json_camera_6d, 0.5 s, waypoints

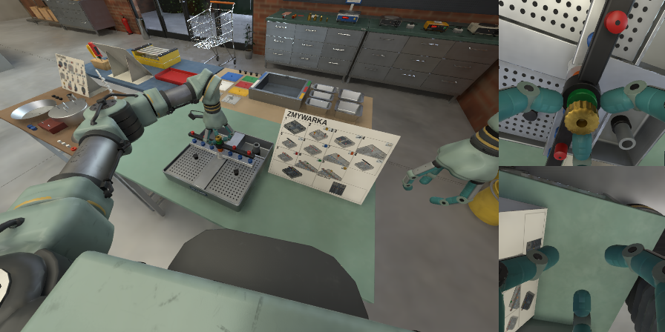R 451 57 429, 0 63 78, -66 58 -47, 48, tips 0 -32 147, 28 16 147, -28 16 147. L -132 -112 720, 0 63 78, -39 -71 58, 36, tips 0 26 133, 23 -13 133, -22 -13 133. Base. Camera 656, 0 -63 -78
{"right": {"position": [0.451, 0.057, 0.429], "rotation": [0.752, 0.514, -0.412, -0.659, 0.585, -0.473], "gripper": 0.048, "thumb": [0.000, -0.032, 0.147], "index": [0.028, 0.016, 0.147], "middle": [-0.028, 0.016, 0.147]}, "left": {"position": [-0.132, -0.112, 0.720], "rotation": [-0.919, 0.309, -0.245, -0.394, -0.715, 0.578], "gripper": 0.036, "thumb": [0.000, 0.026, 0.133], "index": [0.023, -0.013, 0.133], "middle": [-0.022, -0.013, 0.133]}, "base": [0.000, 0.000, 0.000]}

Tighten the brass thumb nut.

{"right": {"position": [0.451, 0.057, 0.429], "rotation": [0.752, 0.518, -0.407, -0.659, 0.586, -0.471], "gripper": 0.048, "thumb": [0.000, -0.032, 0.147], "index": [0.028, 0.016, 0.147], "middle": [-0.029, 0.016, 0.147]}, "left": {"position": [-0.132, -0.111, 0.720], "rotation": [0.189, 0.764, -0.617, -0.982, 0.148, -0.118], "gripper": 0.037, "thumb": [0.000, 0.026, 0.132], "index": [0.022, -0.013, 0.133], "middle": [-0.023, -0.013, 0.132]}, "base": [0.000, 0.000, 0.000]}
